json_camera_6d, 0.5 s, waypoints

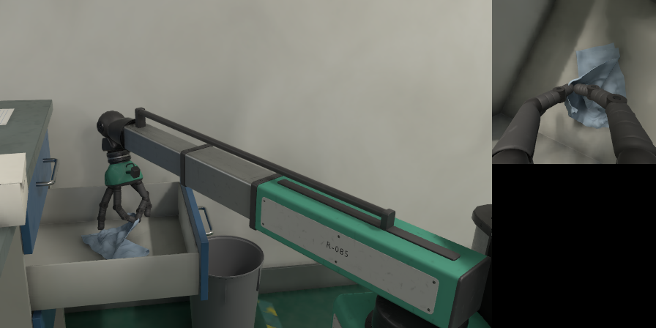R -298 140 1483, 18 98 12, -77 21 -60, 0, tips 18 -7 146, 18 7 143, -18 79 144, -18 -55 147. Camera 1180, 4 -93 -38
{"arm": {"position": [-0.298, 0.140, 1.483], "rotation": [0.614, -0.018, -0.789, -0.769, 0.213, -0.603], "gripper": 0.000, "thumb": [0.018, -0.007, 0.146], "index": [0.018, 0.007, 0.143], "middle": [-0.018, 0.079, 0.144], "ring": [-0.018, -0.055, 0.147]}}

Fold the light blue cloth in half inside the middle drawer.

{"arm": {"position": [-0.303, 0.136, 1.480], "rotation": [0.628, 0.026, -0.778, -0.763, 0.216, -0.609], "gripper": 0.000, "thumb": [0.019, 0.005, 0.140], "index": [0.018, -0.002, 0.139], "middle": [-0.018, 0.079, 0.144], "ring": [-0.018, -0.055, 0.147]}}
